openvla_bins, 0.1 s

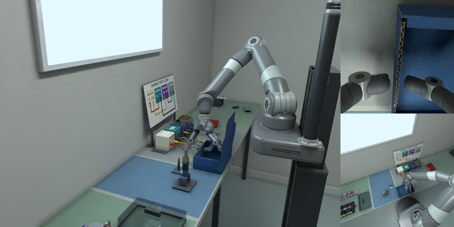R 178 204 1561, -4 99 10, 92 8 -38, 17, tips 0 -21 158, 30 125 157, 0 19 160, -30 125 157. Base. Camera 1506, 2 -95 -30

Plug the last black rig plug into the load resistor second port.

128 128 128 128 128 128 16 128 129 128 128 128 128 128 127 128 128 128 128 128 128 128
